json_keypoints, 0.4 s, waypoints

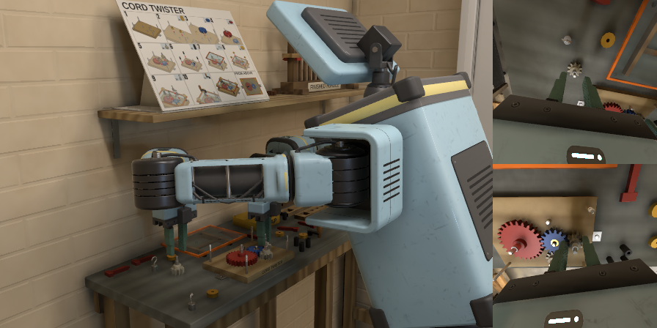R 427 -18 47, 0 -1 -100, 22 -98 1, 28. L 537 212 68, 0 0 -100, 0 -100 0, 31. Base. Camera -363 1039 540, 61 -76 -21, -78 -63 -1
{"right": {"points": [427.1, -16.7, 167.1, 422.1, 5.9, 47.0, 432.7, -41.0, 47.3]}, "left": {"points": [536.3, 211.8, 187.6, 536.5, 186.4, 67.5, 536.7, 237.6, 67.7]}, "base": [0.0, 0.0, 0.000]}

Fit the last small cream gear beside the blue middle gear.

{"right": {"points": [427.2, -16.6, 173.4, 421.8, 7.4, 53.2, 433.1, -42.1, 53.5]}, "left": {"points": [536.7, 212.0, 179.8, 536.9, 186.7, 59.7, 537.0, 237.8, 59.8]}, "base": [-0.1, 0.1, 0.000]}
